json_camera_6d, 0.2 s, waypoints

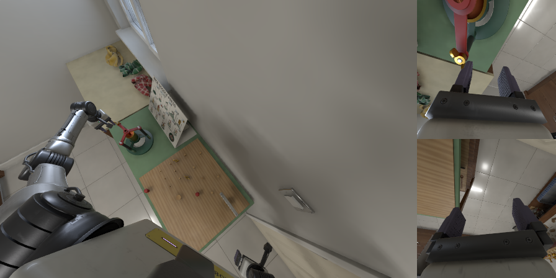R 172 534 602, 0 38 93, 89 42 -17, 94. L -608 -79 839, 0 39 92, -64 71 -30, 52. Base. Head 27 68. Camera 961, 0 -38 -93
{"right": {"position": [0.172, 0.534, 0.602], "rotation": [0.458, -0.824, 0.334, 0.889, 0.424, -0.174], "gripper": 0.094}, "left": {"position": [-0.608, -0.079, 0.839], "rotation": [0.767, 0.591, -0.249, -0.641, 0.708, -0.295], "gripper": 0.052}, "base": [0.000, 0.000, 0.000], "head": [0.476, 1.186]}

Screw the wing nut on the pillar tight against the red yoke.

{"right": {"position": [0.172, 0.534, 0.602], "rotation": [0.458, -0.824, 0.333, 0.889, 0.424, -0.174], "gripper": 0.094}, "left": {"position": [-0.607, -0.102, 0.848], "rotation": [0.774, 0.588, -0.238, -0.634, 0.717, -0.291], "gripper": 0.052}, "base": [0.000, 0.000, 0.000], "head": [0.475, 1.186]}
